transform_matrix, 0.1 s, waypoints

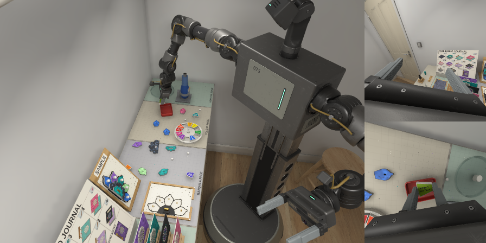R 212 -694 98, 10 -25 -96, -37 -91 20, 36. L 533 394 589, 96 -22 -15, -26 -86 -44, 110. Base. Camera 881 507 1199, -41 -60 -69, -82 57 0
right matrix: 0.924 -0.369 0.099 0.212 -0.336 -0.908 -0.252 -0.694 0.183 0.199 -0.963 0.098; gripper: 0.036
left matrix: 0.029 -0.264 0.964 0.533 -0.459 -0.860 -0.222 0.394 0.888 -0.436 -0.147 0.589; gripper: 0.110
base: 0.000 0.000 0.000

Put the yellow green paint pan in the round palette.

right matrix: 0.974 -0.203 0.102 0.205 -0.165 -0.942 -0.293 -0.662 0.156 0.268 -0.951 0.099; gripper: 0.026
left matrix: 0.030 -0.265 0.964 0.533 -0.460 -0.860 -0.222 0.393 0.887 -0.437 -0.148 0.588
base: 0.000 0.000 -0.001
